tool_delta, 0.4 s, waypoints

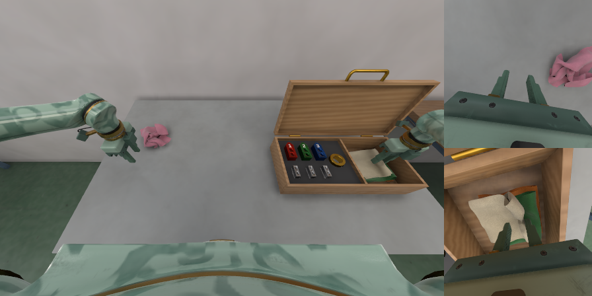R 659 532 317, 0 100 0, 100 0 1, 30. L -333 469 305, 0 100 0, 1 0 100, 38. Base. Head 0 54. Camera 591, 0 81 58, 100 0 0

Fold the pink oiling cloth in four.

R497487424499500500500 L500500500 E499500
